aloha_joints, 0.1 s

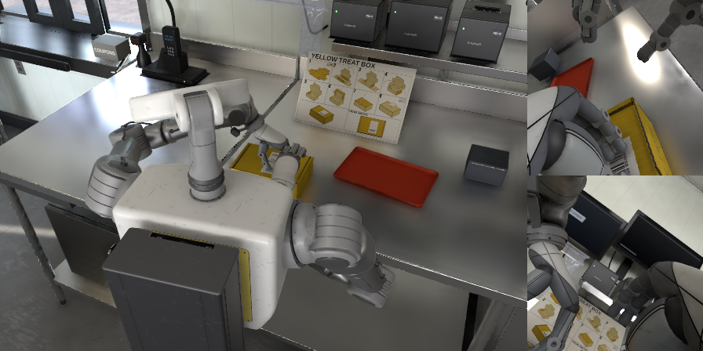R joints 26 21 -67 131 -62 -93 64, 503 -67 172, 84 -10 -53, 53 -6 85, 53, tips 13 16 134, 25 86 135, 7 86 135, -11 86 131. L joints 60 39 -51 110 84 -70 -12, 581 7 92, -2 0 -100, -6 100 0, 20, tips 16 -33 134, 25 -69 135, 6 -70 135, -11 -71 132. Torso joints 734. Base. Camera -537 -279 973, 75 22 -62, 27 -96 -1
[1.045, 0.688, -0.889, 1.924, 1.459, -1.218, -0.216, 0.20, 0.016, -0.033, 0.134, 0.025, -0.069, 0.135, 0.006, -0.070, 0.135, -0.011, -0.071, 0.132, 0.445, 0.371, -1.165, 2.287, -1.090, -1.631, 1.122, 0.51, 0.013, 0.016, 0.134, 0.025, 0.086, 0.135, 0.007, 0.086, 0.135, -0.011, 0.086, 0.131, 0.734, 0.000, 0.000, 0.000]

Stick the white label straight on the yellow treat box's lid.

[1.037, 0.685, -0.895, 1.919, 1.451, -1.211, -0.224, 0.22, 0.015, -0.030, 0.134, 0.025, -0.070, 0.136, 0.006, -0.070, 0.136, -0.011, -0.071, 0.132, 0.445, 0.371, -1.163, 2.286, -1.088, -1.629, 1.123, 0.51, 0.013, 0.017, 0.134, 0.025, 0.085, 0.135, 0.006, 0.085, 0.135, -0.011, 0.086, 0.131, 0.734, 0.000, 0.000, 0.000]
